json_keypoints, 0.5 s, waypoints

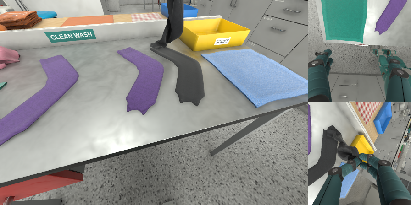R 630 -194 1079, 50 -50 -71, 51 -49 71, 0, tips 0 -6 146, 12 6 147, -12 6 147. L 293 414 1069, 0 0 -100, 0 -100 0, 126, tips 0 75 145, 12 -74 147, -12 -74 147. Base. Head -15 50. Camera 183 -20 1034, 62 -17 -77, -26 -97 0
{"right": {"points": [570.1, -133.8, 1164.2, 624.8, -188.8, 1072.1, 635.1, -198.6, 1086.2], "thumb": [0.0, -6.0, 146.0], "index": [11.5, 6.5, 146.9], "middle": [-11.5, 6.2, 146.6]}, "left": {"points": [293.2, 413.8, 1188.7, 293.2, 340.8, 1068.7, 293.1, 486.9, 1068.7], "thumb": [0.0, 75.1, 145.4], "index": [11.5, -74.1, 146.5], "middle": [-11.5, -74.1, 146.5]}, "base": [0.0, 0.0, 0.000], "head": [-0.260, 0.873]}

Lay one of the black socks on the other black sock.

{"right": {"points": [453.9, -184.0, 1052.5, 485.6, -206.1, 938.4, 501.1, -216.4, 946.5], "thumb": [0.0, 12.3, 136.5], "index": [11.5, -7.5, 140.1], "middle": [-11.5, -6.1, 141.0]}, "left": {"points": [293.0, 413.6, 1188.8, 293.0, 340.6, 1068.8, 292.9, 486.7, 1068.9]}, "base": [-0.1, -0.2, 0.000], "head": [-0.260, 0.871]}
